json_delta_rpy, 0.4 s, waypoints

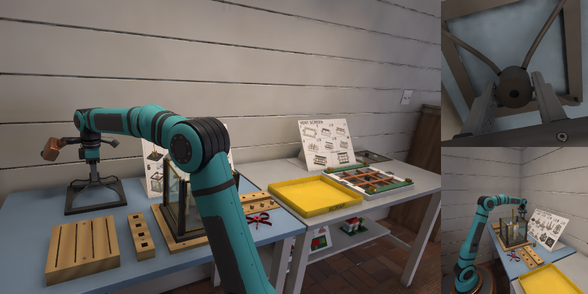R 871 137 96, 0 0 -100, -97 26 0, 39. Base. Camera -124 402 555, 69 -65 -31, -66 -74 7

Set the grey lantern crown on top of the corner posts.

{"arm": {"position": {"x": -1.0, "y": 0.1, "z": 13.2}, "rotation": {"roll": 0.0, "pitch": 0.1, "yaw": 0.0}, "grip": 0.23}, "base": {"forward": 0.0, "left": 0.1, "turn_left": 0.0}}
